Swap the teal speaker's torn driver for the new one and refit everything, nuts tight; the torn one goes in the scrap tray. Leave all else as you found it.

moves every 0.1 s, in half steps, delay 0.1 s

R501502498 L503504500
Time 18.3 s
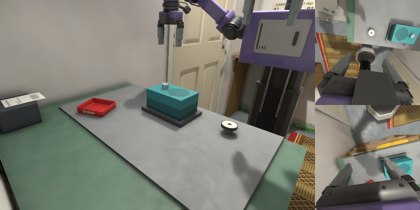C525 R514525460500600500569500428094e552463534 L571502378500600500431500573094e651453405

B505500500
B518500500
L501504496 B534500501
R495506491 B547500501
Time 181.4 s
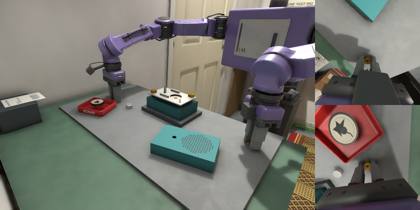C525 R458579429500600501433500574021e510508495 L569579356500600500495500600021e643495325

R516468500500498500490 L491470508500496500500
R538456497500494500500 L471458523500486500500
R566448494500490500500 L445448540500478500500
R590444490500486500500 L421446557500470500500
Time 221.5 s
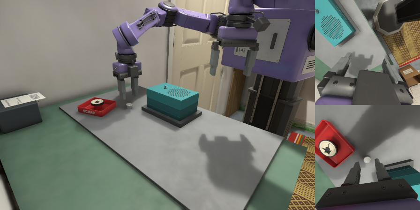C525 R474568414500600500575500566044e513493488 L557537387500600500600500501094e619491330

R503502502
hold
hold
R503522500e497526485
R504542498
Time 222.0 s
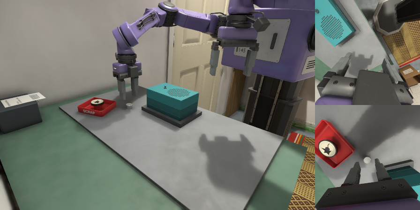C525 R474568414500600500575500566044e513494488 L557537387500600500600500501094e619491330

R503554500
R503548500500500500500
R502534501
R503522502
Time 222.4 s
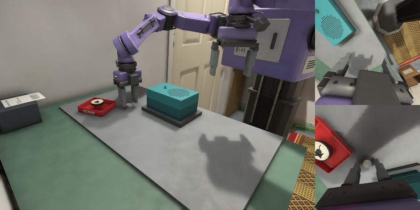C525 R474576414500600500575500566044e512497487 L556537387500600500600500501094e619491330

R502510501
R503506500
hold
hold
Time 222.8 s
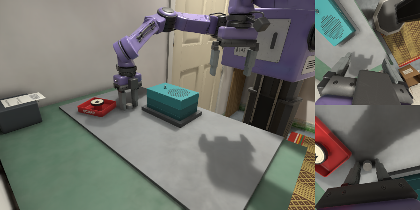C525 R474579414500600500575500566044e512499486 L557537387500600500600500501094e619491330

R503500502
R503500502500500500460
R503500502500500500460
R503500502500500500471
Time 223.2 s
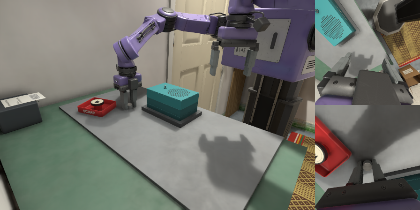C525 R474579414500600500575500566025e512499487 L557537387500600500600500501094e619491330

hold
R503494502
R503484500
R504464501500492500500
R510442500500478500500
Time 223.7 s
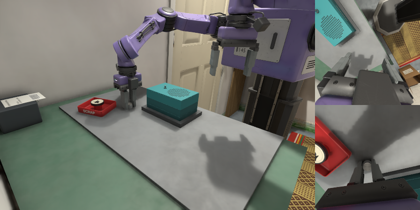C525 R474578414500600500575500566025e512498487 L557537387500600500600500501094e619491330

R520428501500464500500e501482508
R531424499500458500500
R541428500500456500500
R548430497500456500500
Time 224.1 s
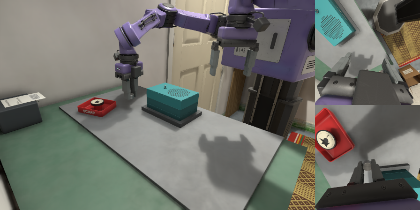C525 R477566414500600500562500579025e512494490 L557537387500600500600500501094e619491330

R557436497500456500500
R564442497501456498500
R569448497501456498500
R572452496500454500500e503486505
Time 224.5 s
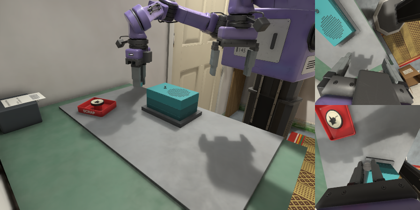C525 R486554413500600500538500593025e513487494 L557537387500600500600500501094e619491330

R575460496500456500500e503488502
R575466496500458500500e503492500
R571474495501462498500e502494494
R562482496501466498500
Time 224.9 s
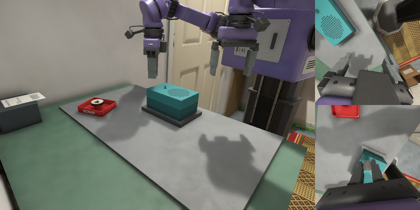C525 R499546412500600500511500599025e514484496 L557537387500600500600500501094e619491330

R548494497500474500500
R532502498500482500500
R518506499500490500500
R510506500
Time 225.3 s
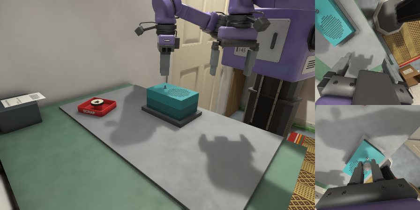C525 R508544412500600500493500600025e514483496 L557537387500600500600500501094e619491330

hold
hold
hold
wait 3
R502522501
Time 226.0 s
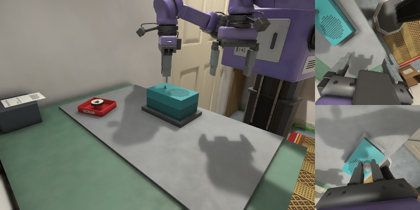C525 R509545411500600500491500600025e514483496 L557537387500600500600500501094e619491330

R502542501
R502556501
R500552500
R502540501
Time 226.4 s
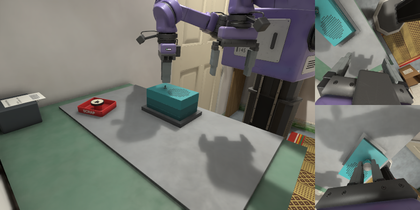C525 R509552411500600500491500600025e514485496 L557537387500600500600500501094e619491330

R502526501
R503516502
hold
R502504501
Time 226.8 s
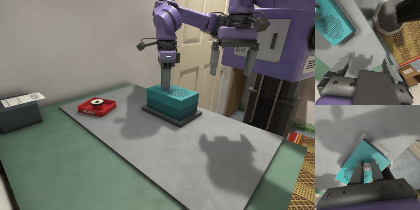C525 R509556412500600500491500600025e513488495 L557537387500600500600500501094e619491330

Re497516495
hold
hold
hold
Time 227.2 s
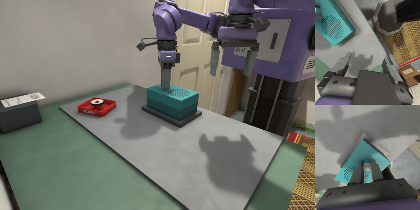C525 R509556412500600500491500600025e513489496 L557537387500600500600500501094e619491330

R502512501
R502518501
R502526501
R502532501
R502532501
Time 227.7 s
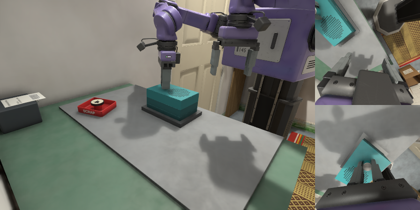C525 R509556411499600499491501600025e513489496 L557537387499600500600501501094e619491330

hold
R502520501
R502508501
R502500501
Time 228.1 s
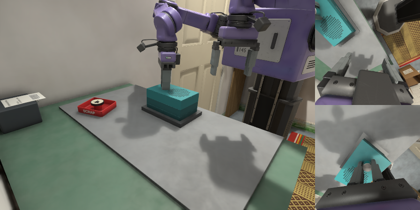C525 R509557411500600500491500600024e513489495 L557537387500600500600500501094e619491330

R502494501
R502492501
hold
hold
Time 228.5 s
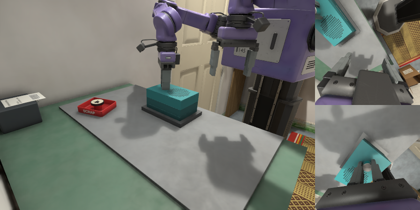C525 R509557411500600500491500600024e513489495 L556537387500600500600500502094e619491330

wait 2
R503496502
R503500502500500500519
R503502502
hold
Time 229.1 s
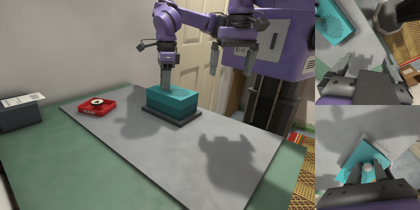C525 R509557411500600500491500600044e513488495 L556537387500600500600500501094e619491330

hold
R503500500
R503482500
R499458504
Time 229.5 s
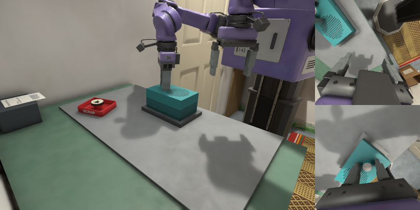C525 R509557412500600500491500600043e513488495 L556537387500600500600500501094e619491330

R476438527
R452430551e502488545
R430436572
R422446581500500500540
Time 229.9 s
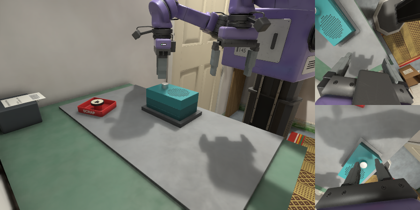C525 R504546417500600500491500600043e514485500 L557537386500600500600500501094e619491330

R427458575500500500540
R441468561500500500536
R460480540
R477488525
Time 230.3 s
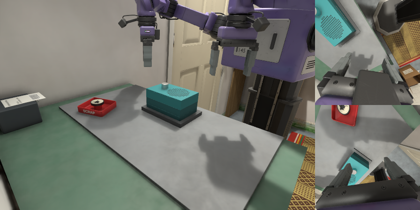C525 R491538430500600499491501600094e515484511 L557537387500600500600500501094e619491330

hold
R499498504
hold
hold
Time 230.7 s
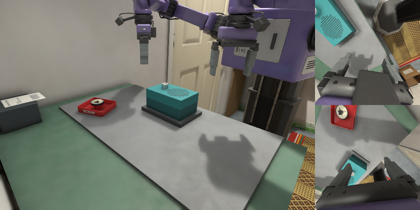C525 R488537432500600500490500600094e515484513 L557537387500600500600500501094e619491330

hold
hold
hold
hold
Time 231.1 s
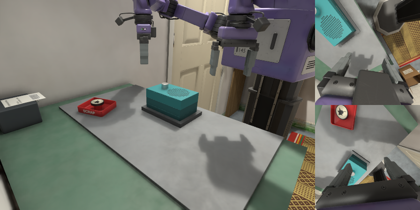C525 R488537432500600500491500600094e515484513 L557537387500600500600500501094e619491330

hold
hold
hold
hold
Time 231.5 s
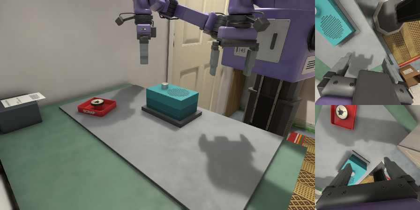C525 R488537432500600500491500600094e515484513 L557537387500600500600500501094e619491330

done
